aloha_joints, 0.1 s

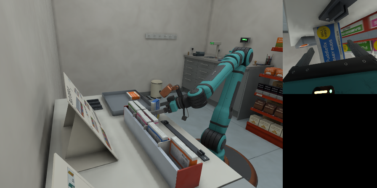R joints 1 -24 138 -74 58 103, 464 -190 68, 38 -82 -43, 91 42 0, 110. Base. Camera 1144 365 455, -67 -67 -33, -72 70 3
[0.019, -0.425, 2.403, -1.288, 1.012, 1.792, 1.00, 0.000, 0.000, 0.000]

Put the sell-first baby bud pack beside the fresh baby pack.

[0.113, -0.486, 2.398, -1.125, 0.791, 1.510, 1.00, 0.000, 0.000, 0.000]
